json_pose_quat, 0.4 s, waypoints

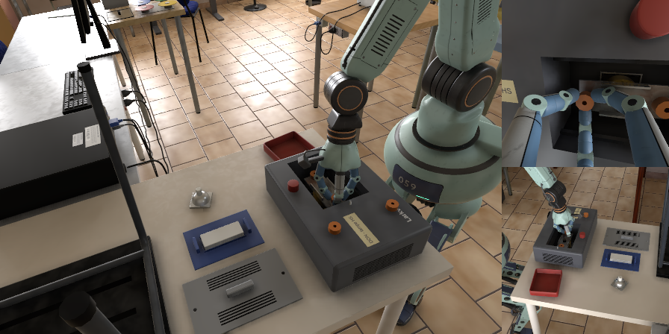R 342 -60 76, 16 13 -98, -75 -63 -20, 19, tips 0 -18 147, 15 8 146, -16 9 146. Base. Camera 825 254 664, -46 -60 -65, -74 67 -9
{"arm": {"position": [0.342, -0.060, 0.076], "rotation": [0.092, -0.902, 0.419, -0.046], "gripper": 0.019, "thumb": [0.000, -0.018, 0.147], "index": [0.015, 0.008, 0.146], "middle": [-0.016, 0.009, 0.146]}, "base": [0.000, 0.000, 0.000]}

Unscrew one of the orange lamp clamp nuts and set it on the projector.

{"arm": {"position": [0.344, -0.060, 0.076], "rotation": [0.103, -0.994, -0.036, 0.001], "gripper": 0.004, "thumb": [0.000, -0.007, 0.142], "index": [0.003, 0.001, 0.140], "middle": [-0.003, 0.002, 0.139]}}
